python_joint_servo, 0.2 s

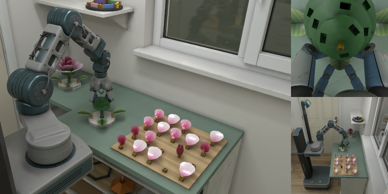R joints -70 63 37 103 -8 32 -79, 545 246 65, 13 13 -98, 0 99 13, 44, tips 0 -32 158, 33 0 158, 0 31 157, -31 0 157. Torso joints 579. Base. Camera -369 -664 771, 73 51 -47, 59 -81 4
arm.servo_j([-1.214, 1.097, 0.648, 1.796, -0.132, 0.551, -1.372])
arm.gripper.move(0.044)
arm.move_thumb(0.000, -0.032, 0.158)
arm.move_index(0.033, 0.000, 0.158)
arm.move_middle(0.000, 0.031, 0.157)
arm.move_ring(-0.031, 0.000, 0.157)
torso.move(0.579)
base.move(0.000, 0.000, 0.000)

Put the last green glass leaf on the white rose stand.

arm.servo_j([-1.210, 1.099, 0.660, 1.799, -0.142, 0.536, -1.374])
arm.gripper.move(0.029)
arm.move_thumb(0.000, -0.024, 0.155)
arm.move_index(0.022, -0.001, 0.154)
arm.move_middle(0.002, 0.022, 0.154)
arm.move_ring(-0.024, -0.001, 0.154)
